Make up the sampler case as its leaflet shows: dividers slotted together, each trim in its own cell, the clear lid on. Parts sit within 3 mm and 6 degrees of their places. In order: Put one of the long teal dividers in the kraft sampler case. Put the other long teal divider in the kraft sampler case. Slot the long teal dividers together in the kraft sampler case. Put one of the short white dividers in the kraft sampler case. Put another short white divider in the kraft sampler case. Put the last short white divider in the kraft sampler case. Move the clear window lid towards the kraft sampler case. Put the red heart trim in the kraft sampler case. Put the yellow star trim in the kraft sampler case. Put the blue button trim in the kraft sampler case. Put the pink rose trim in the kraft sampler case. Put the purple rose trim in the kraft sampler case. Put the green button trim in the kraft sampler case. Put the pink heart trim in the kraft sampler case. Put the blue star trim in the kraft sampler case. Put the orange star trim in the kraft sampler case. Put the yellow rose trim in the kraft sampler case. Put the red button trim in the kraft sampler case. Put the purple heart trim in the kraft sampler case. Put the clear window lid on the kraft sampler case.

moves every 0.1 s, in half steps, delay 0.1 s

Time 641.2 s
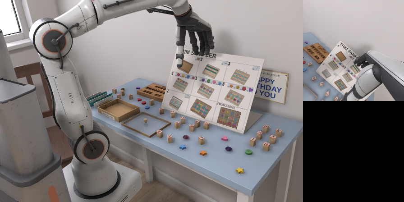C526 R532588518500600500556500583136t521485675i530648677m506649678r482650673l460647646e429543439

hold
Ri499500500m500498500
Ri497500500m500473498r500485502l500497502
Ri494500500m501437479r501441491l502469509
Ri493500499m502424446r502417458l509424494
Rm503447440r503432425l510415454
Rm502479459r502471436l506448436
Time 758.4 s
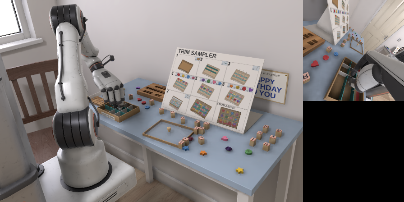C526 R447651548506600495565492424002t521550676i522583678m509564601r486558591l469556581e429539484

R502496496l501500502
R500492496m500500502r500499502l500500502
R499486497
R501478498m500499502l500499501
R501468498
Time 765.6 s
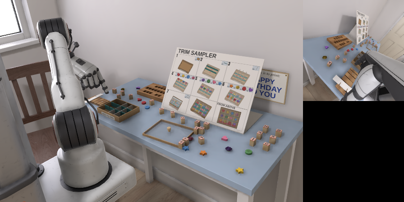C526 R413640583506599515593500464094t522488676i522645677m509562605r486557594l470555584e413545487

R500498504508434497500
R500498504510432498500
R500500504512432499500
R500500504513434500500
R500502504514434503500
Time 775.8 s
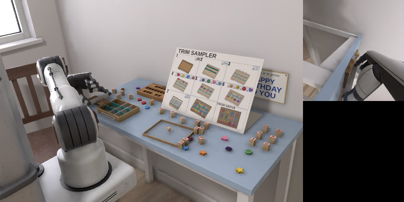C526 R417652581569539440566498575079t522498677i521634679m509564589r486561579l469559572e396587507

Rt500501500i500499500
Rt500499500i500501500
Rt500498500i500502500
Rt500498500i500502500
Rt500497500i500502500
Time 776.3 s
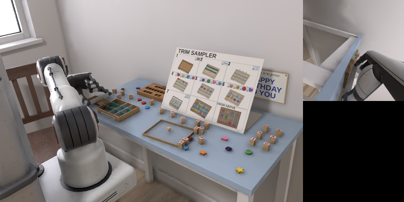C526 R417652581569539440566498575083t522496677i521637678m509564589r486561579l469559572e396587507

Rt500493500i500507500m500499505r500499502l500499502
Rt500493499i501507499m500498510r500497509l501497507
Ri501505499m500498512r500499507l501498505
Rt500499500i501502500m500500509r500499504l501498508
Rt500499500i500502500m499500506r500500503
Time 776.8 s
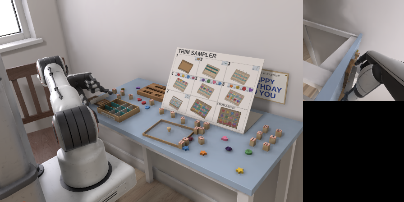C526 R417652581569539440566498575094t521488676i521645677m509561601r486559587l469556579e396587507

Rl501499505
Rm500500502r500500503
Rr500500503l500500502
Rr500500503l500500501
Rr500499502
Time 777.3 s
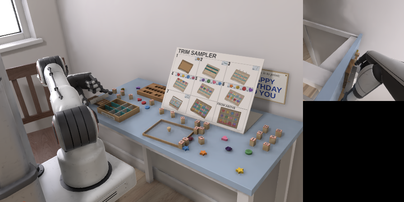C526 R417652581569539440566498575095t522487676i521644678m509562605r486558592l469555584e396587507

R499496497r500499502
hold
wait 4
R501496498
R501494498
R502488496
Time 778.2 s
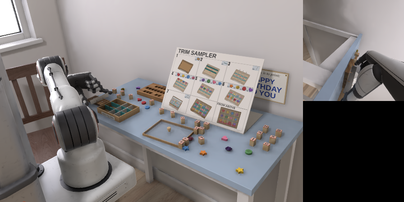C526 R417652581569539440566498575095t522487676i521644678m509562605r486557594l469555584e396587506

R502478496
R501470498
R501466498
R501466498
R501472498
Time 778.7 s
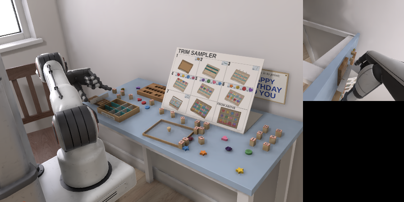C526 R417644581569539440566498575095t522487676i521644678m509562605r486557594l470555584e397583505

R501482498
hold
R502496496
hold
hold
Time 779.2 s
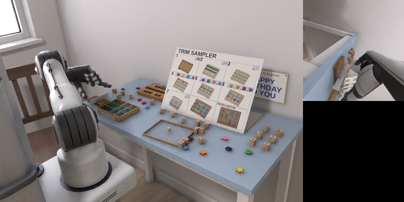C526 R417642581569539440566498575095t522487676i521644678m509562605r486557594l470555584e397581505

R499494502505504507500t500506501i500496501
R498490508514508516500t500512501i500490501
R497482514524512524500t500512500i500490500
R494480515533516528500t500509500i500493499
R493474519541520535500t500509499i500493499
